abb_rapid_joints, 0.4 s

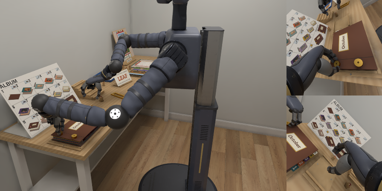R joints 87 16 -106 110 29 -79 100, 523 42 928, 24 4 -97, 96 15 24, 57, tips 15 11 124, 23 82 125, 6 83 125, -10 40 66, -21 39 60. L joints 43 39 -26 67 81 -87 -70, 583 311 861, 0 0 -100, -24 97 0, 21, tips 17 -28 125, 24 -64 125, 6 -63 125, -10 -42 56, -22 -41 51. Torso joints 700. Base. Camera 49 1151 1436, 14 -91 -40, -99 -15 -1
T_ROB_R: MoveAbsJ [86.6,15.6,-106.2,110.3,28.7,-78.8,100.0], vmax, fine, tool0;
T_ROB_R: g_MoveTo 56.6;
T_ROB_R: Set_thumb [14.8,10.8,124.4];
T_ROB_R: Set_index [23.3,82.4,125.0];
T_ROB_R: Set_middle [6.1,82.6,125.2];
T_ROB_R: Set_ring [-9.7,40.1,66.0];
T_ROB_R: Set_little [-21.2,38.8,59.5];
T_ROB_L: MoveAbsJ [43.3,38.5,-25.9,66.8,80.9,-86.8,-69.8], vmax, fine, tool0;
T_ROB_L: g_MoveTo 20.6;
T_ROB_L: Set_thumb [16.9,-27.9,124.5];
T_ROB_L: Set_index [23.8,-64.0,125.3];
T_ROB_L: Set_middle [5.7,-63.0,125.4];
T_ROB_L: Set_ring [-10.0,-42.4,55.9];
T_ROB_L: Set_little [-21.9,-41.5,51.0];
Set_torso [699.7];
Set_base [0.0,0.0,0.0];

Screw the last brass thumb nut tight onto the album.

T_ROB_R: MoveAbsJ [86.6,15.5,-106.2,110.4,28.7,-79.0,100.0], vmax, fine, tool0;
T_ROB_R: g_MoveTo 56.4;
T_ROB_R: Set_thumb [15.0,11.7,123.8];
T_ROB_R: Set_index [23.3,82.6,125.0];
T_ROB_R: Set_ring [-9.7,40.1,66.1];
T_ROB_R: Set_little [-20.9,39.0,58.7];
T_ROB_L: MoveAbsJ [38.0,44.4,-21.5,79.8,81.4,-85.1,-56.3], vmax, fine, tool0;
T_ROB_L: g_MoveTo 47.4;
T_ROB_L: Set_thumb [15.7,-16.1,124.6];
T_ROB_L: Set_index [23.8,-78.1,125.3];
T_ROB_L: Set_middle [5.7,-78.7,125.5];
T_ROB_L: Set_ring [-9.9,-40.9,61.7];
T_ROB_L: Set_little [-21.4,-40.0,55.8];
Set_base [-0.1,0.0,0.0];
